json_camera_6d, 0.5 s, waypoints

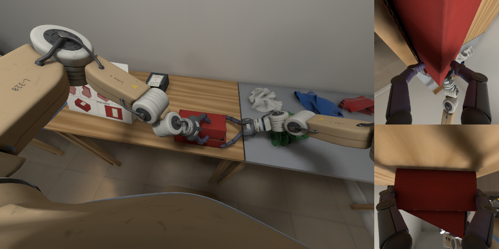R 174 33 622, -84 19 51, -16 81 -57, 126, tips 0 -86 138, 0 84 140. L 89 24 544, 62 10 78, 13 -99 2, 51, tips 0 36 146, 0 -32 146. Base. Head 10 55. Camera 1371, 0 -57 -82
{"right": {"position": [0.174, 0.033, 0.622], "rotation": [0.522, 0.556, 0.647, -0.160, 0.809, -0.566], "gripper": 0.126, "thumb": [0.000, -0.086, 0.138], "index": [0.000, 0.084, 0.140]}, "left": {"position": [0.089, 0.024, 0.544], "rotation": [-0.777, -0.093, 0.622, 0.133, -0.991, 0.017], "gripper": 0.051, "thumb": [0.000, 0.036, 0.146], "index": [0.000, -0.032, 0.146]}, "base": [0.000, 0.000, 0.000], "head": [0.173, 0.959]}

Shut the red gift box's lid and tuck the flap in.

{"right": {"position": [0.174, 0.033, 0.622], "rotation": [0.522, 0.555, 0.647, -0.160, 0.809, -0.565], "gripper": 0.126, "thumb": [0.000, -0.067, 0.146], "index": [0.000, 0.056, 0.149]}, "left": {"position": [0.084, 0.060, 0.549], "rotation": [-0.791, 0.014, 0.612, 0.150, -0.965, 0.215], "gripper": 0.049, "thumb": [0.000, 0.033, 0.145], "index": [0.000, -0.033, 0.146]}, "base": [0.000, 0.000, 0.000], "head": [0.172, 0.958]}
